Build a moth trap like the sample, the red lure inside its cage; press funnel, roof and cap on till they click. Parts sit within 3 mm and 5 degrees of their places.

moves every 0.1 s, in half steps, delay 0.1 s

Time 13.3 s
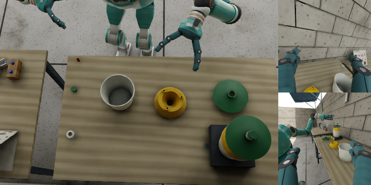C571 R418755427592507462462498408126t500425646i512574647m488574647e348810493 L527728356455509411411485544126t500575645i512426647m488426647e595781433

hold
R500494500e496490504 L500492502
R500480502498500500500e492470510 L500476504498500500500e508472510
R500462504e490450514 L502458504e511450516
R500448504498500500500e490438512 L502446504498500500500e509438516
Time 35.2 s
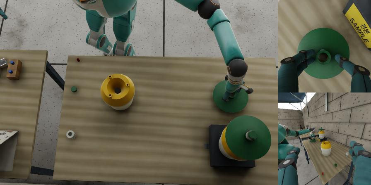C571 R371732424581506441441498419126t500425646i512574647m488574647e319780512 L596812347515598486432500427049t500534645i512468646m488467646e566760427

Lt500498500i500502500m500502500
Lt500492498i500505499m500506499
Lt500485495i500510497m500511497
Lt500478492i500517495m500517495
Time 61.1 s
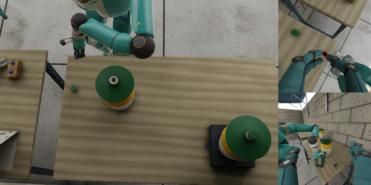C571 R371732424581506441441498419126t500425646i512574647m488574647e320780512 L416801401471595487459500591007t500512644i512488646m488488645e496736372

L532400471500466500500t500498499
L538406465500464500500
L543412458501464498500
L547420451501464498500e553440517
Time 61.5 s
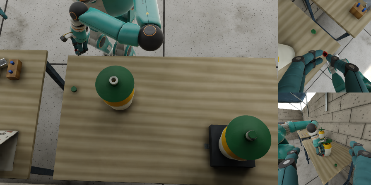C571 R371732424581506441441498419126t500425646i512574647m488574647e319780512 L424778393476595480435500576007t500512644i512488646m488488645e506719373

L553426447500462500500
L556432444498462499500t500499500
L560436441498462499500
L563446437501462498500
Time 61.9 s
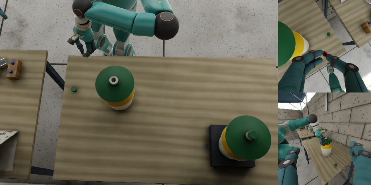C571 R371732424581506441441497419126t500425646i512574647m488574647e319780512 L435764382482595475418500558007t500512644i512488646m488488645e516711377

L568456435501464498500
L572474430500466500500t500498499m500501500
L576488425500466500500
L576498425498470499500e550498533
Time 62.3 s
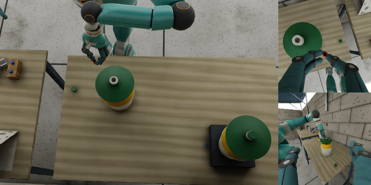C571 R371732424581506441441498419126t500425646i512574647m488574647e319780512 L450756368489595472406499534007t500512644i512488646m488488645e529707383

L572500428498474499500e544498531
L556502444498482499500e532496524
L539506463501488498500
L519498481
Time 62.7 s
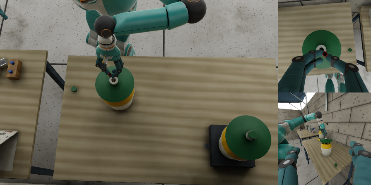C571 R371732424581506441441498419126t500425646i512574647m488574647e319780512 L464756354494595470402500518006t500512644i512488646m488489645e539707390

hold
hold
hold
hold
L498514499
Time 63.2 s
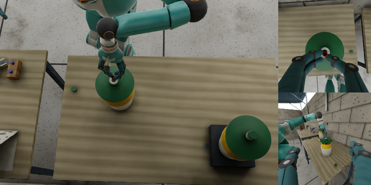C571 R371732424581506441441498419126t500425646i512574647m488574647e319780512 L466756353495595470401500516006t500512644i512488646m488489645e540707391

L498526499
L500528500
L500520500
hold
